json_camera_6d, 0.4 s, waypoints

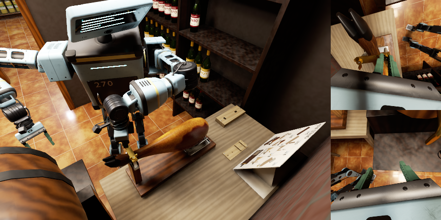R -600 189 894, 39 85 35, -66 52 -54, 75. L -167 139 762, 0 71 71, -16 -70 70, 13. Base. Camera 942, 1 -71 -70
{"right": {"position": [-0.600, 0.189, 0.894], "rotation": [0.645, 0.019, -0.764, -0.659, 0.519, -0.544], "gripper": 0.075}, "left": {"position": [-0.167, 0.139, 0.762], "rotation": [-0.986, 0.114, -0.118, -0.164, -0.698, 0.697], "gripper": 0.013}, "base": [0.000, 0.000, 0.000]}

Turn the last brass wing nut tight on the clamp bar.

{"right": {"position": [-0.601, 0.189, 0.893], "rotation": [0.645, 0.019, -0.764, -0.659, 0.519, -0.544], "gripper": 0.075}, "left": {"position": [-0.167, 0.140, 0.762], "rotation": [-0.997, -0.057, 0.056, 0.080, -0.704, 0.705], "gripper": 0.000}, "base": [0.000, 0.000, 0.000]}
